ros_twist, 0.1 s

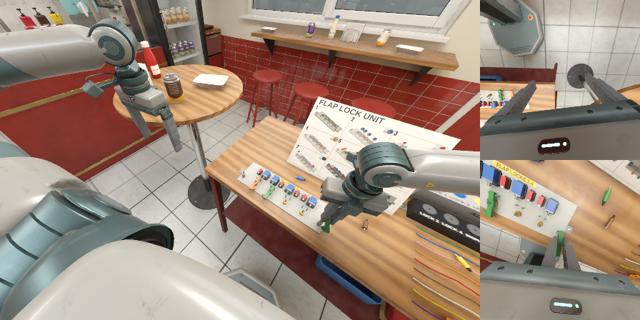R 430 -109 76, 0 -1 -100, 14 -99 1, 15. L 348 450 230, 0 0 -100, 0 100 0, 128. Base. Camera 124 39 573, 59 32 -74, 48 -88 0

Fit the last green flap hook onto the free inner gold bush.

right_twist: {linear: {x: 0.054, y: 0.259, z: -0.001}, angular: {x: 0.00, y: 0.01, z: -0.61}}
right_gripper: {position: 0.000}
left_twist: {linear: {x: 0.000, y: 0.000, z: 0.000}, angular: {x: 0.00, y: 0.00, z: 0.00}}
left_gripper: {position: 0.128}
cmd_vel: {linear: {x: 0.000, y: 0.000}, angular: {z: 0.00}}
